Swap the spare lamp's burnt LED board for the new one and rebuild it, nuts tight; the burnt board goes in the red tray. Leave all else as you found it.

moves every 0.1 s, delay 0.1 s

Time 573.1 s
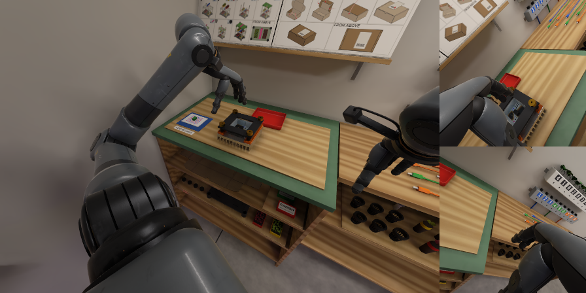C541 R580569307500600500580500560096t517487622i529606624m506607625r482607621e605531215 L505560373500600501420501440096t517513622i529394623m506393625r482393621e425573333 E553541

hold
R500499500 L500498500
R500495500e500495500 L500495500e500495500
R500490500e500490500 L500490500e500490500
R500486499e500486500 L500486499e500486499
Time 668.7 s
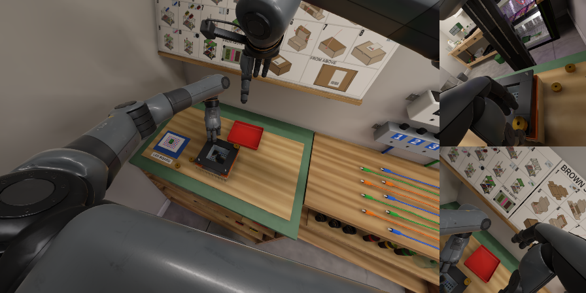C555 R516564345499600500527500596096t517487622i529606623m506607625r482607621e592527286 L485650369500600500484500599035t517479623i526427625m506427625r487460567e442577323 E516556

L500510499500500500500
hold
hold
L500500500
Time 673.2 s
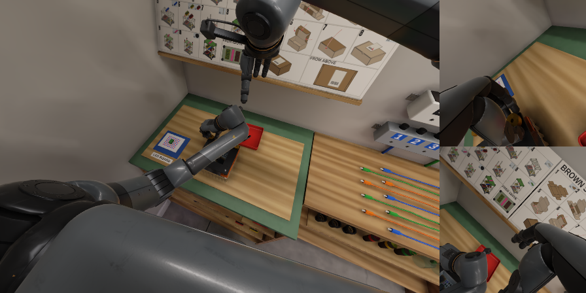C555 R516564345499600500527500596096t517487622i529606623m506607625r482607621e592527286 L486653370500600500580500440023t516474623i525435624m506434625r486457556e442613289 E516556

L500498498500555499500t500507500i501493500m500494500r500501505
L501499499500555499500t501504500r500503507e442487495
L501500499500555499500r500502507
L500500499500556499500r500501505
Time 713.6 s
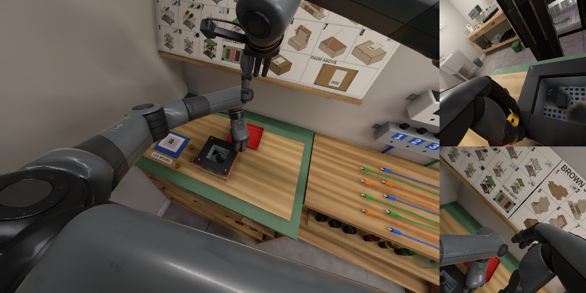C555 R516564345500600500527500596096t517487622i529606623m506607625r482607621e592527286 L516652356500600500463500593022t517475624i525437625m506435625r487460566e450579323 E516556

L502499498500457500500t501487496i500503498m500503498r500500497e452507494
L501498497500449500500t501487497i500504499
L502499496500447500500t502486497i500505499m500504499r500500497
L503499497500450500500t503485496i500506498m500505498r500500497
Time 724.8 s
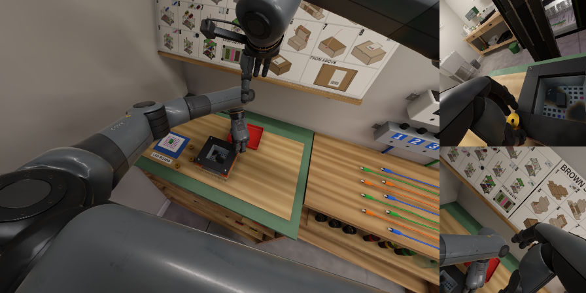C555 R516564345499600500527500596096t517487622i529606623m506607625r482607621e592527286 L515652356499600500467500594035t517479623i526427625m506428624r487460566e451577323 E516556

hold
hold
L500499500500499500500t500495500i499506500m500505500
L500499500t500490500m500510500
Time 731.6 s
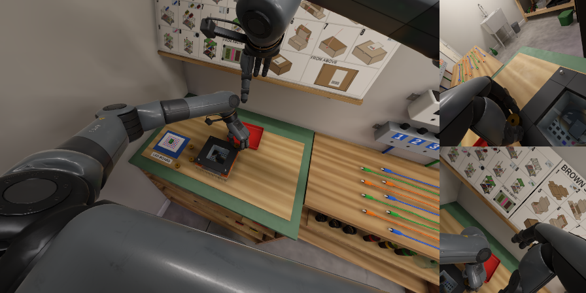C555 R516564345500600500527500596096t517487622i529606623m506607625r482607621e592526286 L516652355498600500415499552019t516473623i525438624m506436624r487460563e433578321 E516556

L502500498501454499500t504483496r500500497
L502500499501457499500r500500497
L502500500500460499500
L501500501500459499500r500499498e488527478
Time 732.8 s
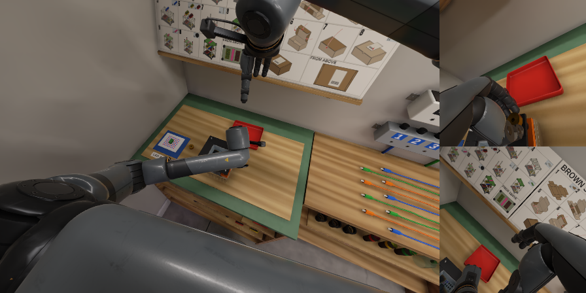C555 R516564345500600500527500596096t517487622i529606623m506607625r482607621e592526286 L516652356501600500519500402018t516471623i525437624m506436624r487458557e437609296 E516556

L499500502499450502500
L500500501500469502500e535500499
L500500500500489501500
hold
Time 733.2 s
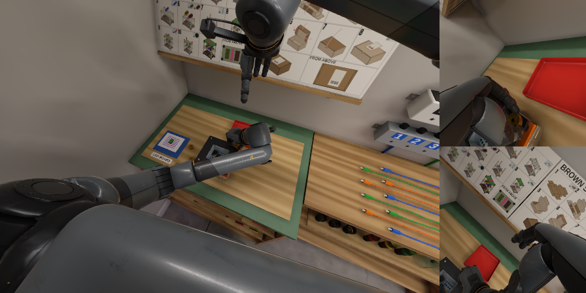C555 R516564345499600500527500596096t517487622i529606623m506607625r482607621e592526286 L516652356500600500562500422018t516472623i525437624m506436624r487458557e452610294 E516556

L499500500500500501500
Lt502490497i500505499m500505498r500499500
Lt500496499i500502499m500502499
L499501500500501500500t499500500i500499500m500499500r500501500
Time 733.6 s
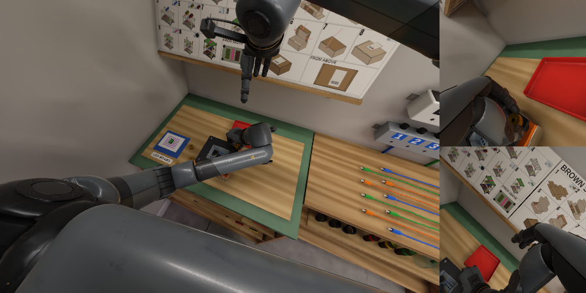C555 R516564345499600500527500596096t517487622i529606623m506607625r482607621e592526286 L516652357499600500562501422019t517473623i525437624m506436624r486457557e452610294 E516556

L499501500500502500500t500501500m500499500r500501500
L499501500500505500500t500501500i500498500m500498500
L500500499500523500500t500502500i500497500m500497500
L500498498500543500500t500505500i501494500m500494500r500500502
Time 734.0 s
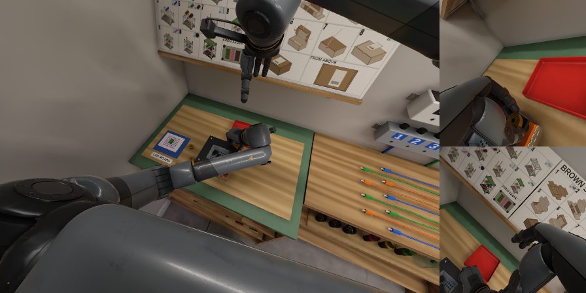C555 R516564345499600500527500596096t517487622i529606623m506607625r482607621e592526286 L516652356499600500549500413024t516475624i525435624m506434624r487458557e447610295 E516556

L499497498500553500500t500506500i501493500m500494500r500501505e444488509
L499497498500555500500t500503500r500502506
L499498499499555500500r500501506
L500499500499555500500r500500505e457469517
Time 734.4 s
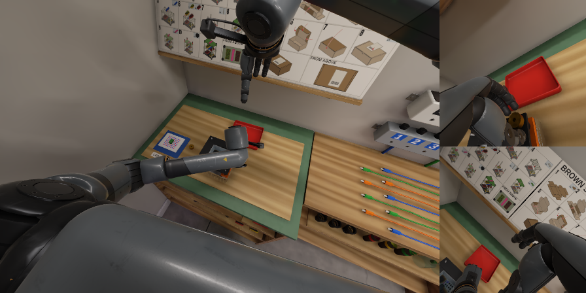C555 R516564345500600500527500596096t517487622i529606623m506607625r482607621e593527286 L516652356498600500470499405035t516479624i526428624m506428624r487460563e426603299 E516556

L501498501499555499500
L500498500499554499500
L500498499499551499500
L500499499499547499500
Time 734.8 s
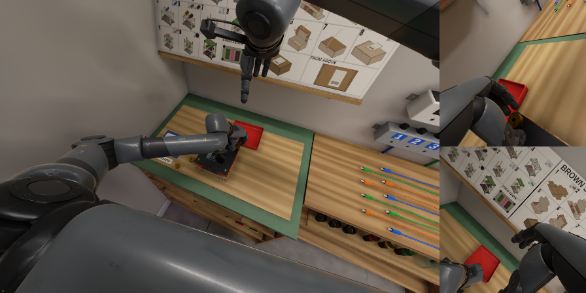C555 R516564345499600500527500596096t517487622i529606623m506607625r482607621e592527286 L516651356498600500415498448035t516479624i526428624m506428624r487460566e416591306 E516556

L501499499499543499500
L501498499499541499500
L501497499499542499500
L501497499499545500500
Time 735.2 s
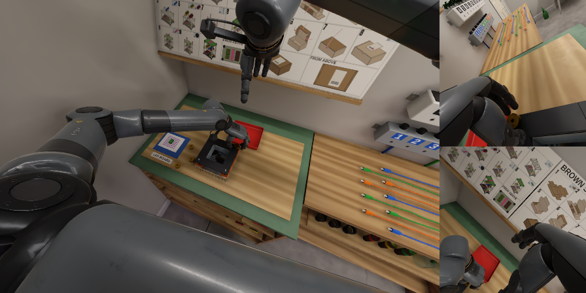C555 R516564345500600500527500596096t517487622i529606623m506607625r482607621e592527286 L516651356499600501402498518035t516479624i526428624m506428624r487460566e421575319 E516556

L500498499499549500500
L499500500498553499500
L499502502498554499500
L500502502499550500500
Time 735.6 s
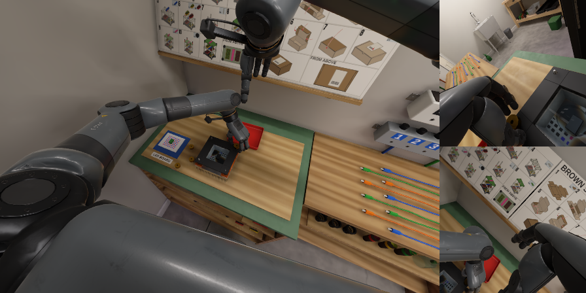C555 R516564345500600500527500596096t517487622i529606623m506607625r482607621e592526286 L515652356500600500441500581035t516479624i526428624m506428624r487460566e441576324 E516556

L500500501500532500500
L500499500500511501500
L499499499500502501500
hold
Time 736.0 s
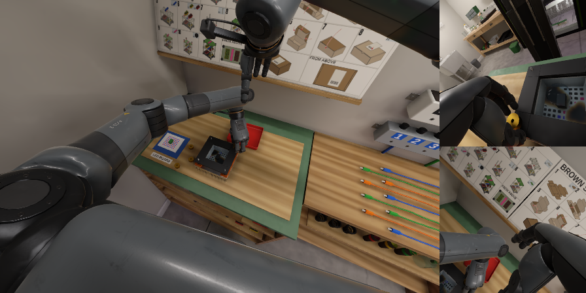C555 R516564345499600500527500596096t517487622i529606623m506607625r482607621e592527286 L515652356499600500467500594035t516479624i526428624m506428624r487460566e450575324 E516556

hold
hold
L502500500t501494500i500504500m500505500
L502500500500499500500i499510500m500510500
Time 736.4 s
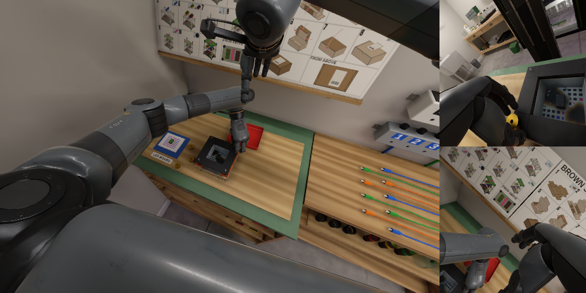C555 R516564345499600500527500596096t517487622i529606623m506607625r482607621e592527286 L515652356499600500467500594033t516478624i526429624m506429624r487460566e451575324 E516556

Lt500495500m500505500
L500500500500499499500t500501500i500504500m500505500
L500500500500498499500t500497499i500499500m500501499
L500499500500494500500t501490497i500501499m500504498r500500498
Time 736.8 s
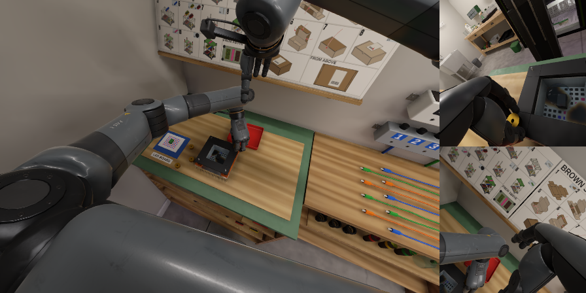C555 R516564345500600500527500596096t517487622i529606623m506607625r482607621e592527286 L516652356500600500464500593023t517475624i525436624m506436625r487460566e450576324 E516556

L501499499500475500500t501485496i500505498m500506497r500500497e472499500
L502498497500455500500t501489498i500503499m500505499
L502498496500446500500i500503500m500505499r500500497
L503498496500445500500t501487497i500504499r500500497
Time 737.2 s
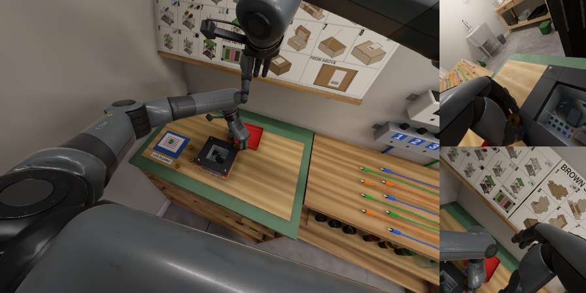C555 R516564345499600500527500596096t517487622i529606623m506607625r482607621e592527286 L516652356499600500419499559020t517473623i525437624m506437624r487459563e433576322 E516556

L503499498500449500500t502485496m500506498e458495489
L503500499500454500500t502485496i500504499m500507497r500500497e467502487
L502500500501458499500t502483496i500505499m500509497e475515482
L502500501501460499500r500499497
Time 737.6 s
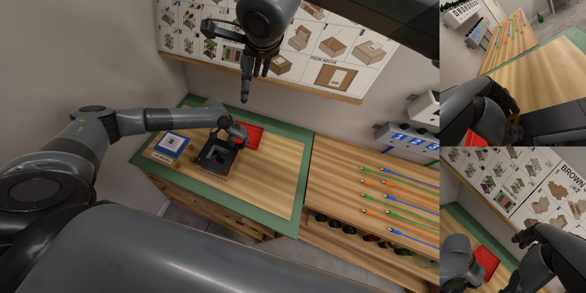C555 R516564345499600500527500596096t517487622i529606623m506607625r482607621e592527286 L516651356499600500400499491019t516473623i525439624m506437624r487459559e417578316 E516556

L501500502501458499500t502483495
L501500503501454500500e499541471
L500500503501449501500r500499499
L500500502501445501500
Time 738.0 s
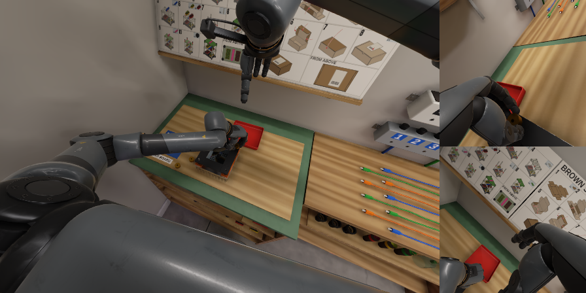C555 R516564345500600500527500596096t517487622i529606623m506607625r482607621e592527286 L517652356500600499428499430018t517472623i525438624m506436625r487458557e417594305 E516556

L500501502501442501500
L500501501501442501500e545532482
L499502499501441501500
L499502499500442502500e557517489
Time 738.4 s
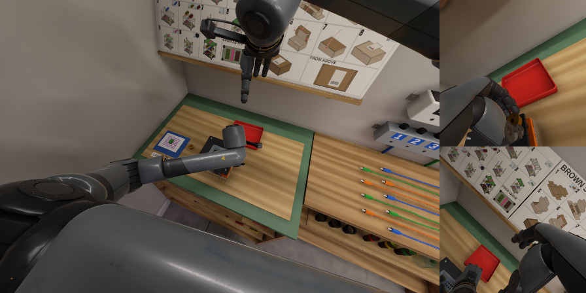C555 R516564345500600500527500596096t517487622i529606623m506607625r482607621e592527286 L517652356502600500508500400018t517471623i525438624m506436625r486458557e435608296 E516556

L499502501500446502500e557507496
L499501502500453502500e551499501
L499501501499471502500
hold
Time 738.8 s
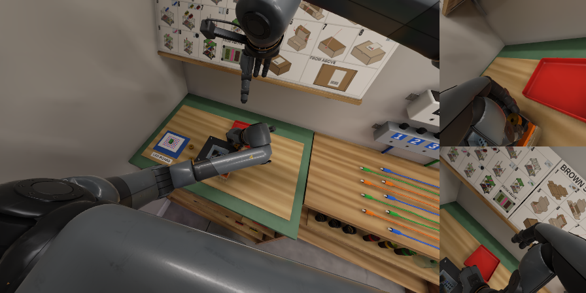C555 R516564345500600500527500596096t517487622i529606623m506607625r482607621e592527286 L516652357501600500567499426018t517471623i525438624m506436625r486458557e454610295 E516556

L499501500500498501500
hold
hold
L500500500
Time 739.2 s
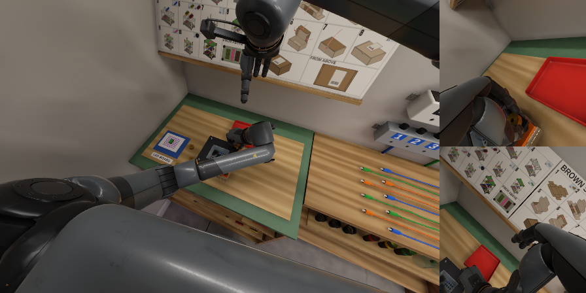C555 R516564345500600500527500596096t517487622i529606623m506607625r482607621e592527286 L517652357501600500569500427018t517471623i525438624m506436625r486458557e455610295 E516556

L500499500
L500497500t501488497
L499495500t501490498i500504499m500508497
L500495500
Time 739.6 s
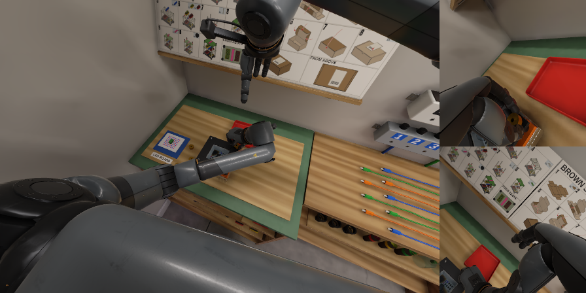C555 R516564345500600500527500596096t517487622i529606623m506607625r482607621e592527286 L516651357500600500569500427019t517472623i525438624m506436625r486458557e455609295 E516556

L500497500
hold
hold
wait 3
L499500499
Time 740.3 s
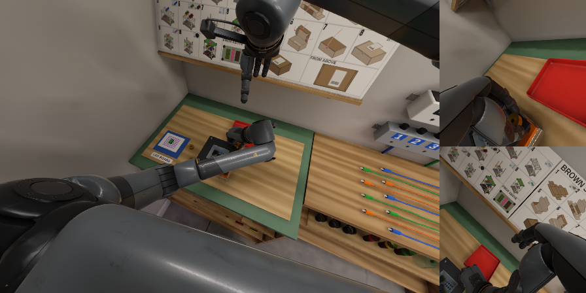C555 R516564345500600500527500596096t517487622i529606623m506607625r482607621e592527286 L516650357500600500569500427019t517472624i525438624m506436625r486458557e455609295 E516556

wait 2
L500499500
hold
L500498500
L500491500t500491498i500503499m500507497
